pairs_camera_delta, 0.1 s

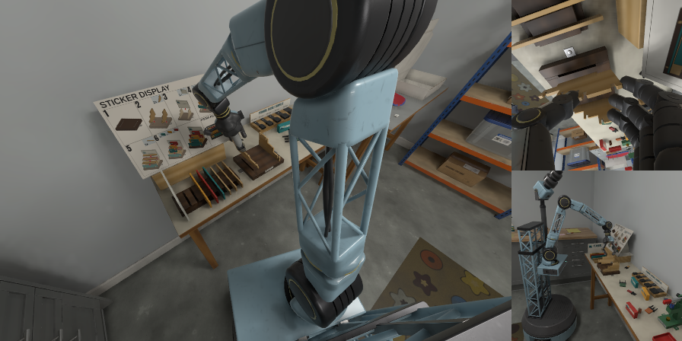R -72 -129 798, 26 44 86, -34 -79 51, 44, tips 0 -38 175, 30 44 179, 0 30 177, -30 30 177. Base. Camera 1508, 0 -67 -74

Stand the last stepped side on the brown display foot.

position x=+1 y=+3 z=+4 rotation rx=+0.4 ry=+0.3 rz=-0.4 grip=-15 thumb thumb_x=+0 thumb_y=+10 thumb_z=-2 index index_x=+0 index_y=-16 index_z=-2 middle middle_x=+0 middle_y=+1 middle_z=+0 ring ring_x=+0 ring_y=+0 ring_z=+0 | base forward=+0 left=+0 turn_left=+0.0
